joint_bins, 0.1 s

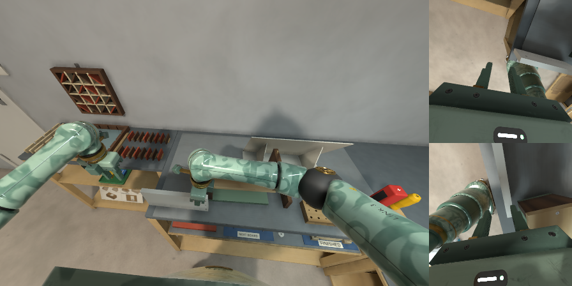R joints 60 2 -87 84 88 -97 23, 360 88 178, 0 13 -99, 100 -2 0, 42. L joints 18 55 -17 106 102 -125 67, 386 404 237, 1 0 -100, 0 -100 0, 36. Torso joints 495. Base. Head 5 46. Camera 106 7 734, 70 6 -72, 8 -100 0

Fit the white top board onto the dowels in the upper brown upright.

127 126 129 121 126 131 122 98 128 128 128 128 128 128 128 83 128 128 128 128 128 128
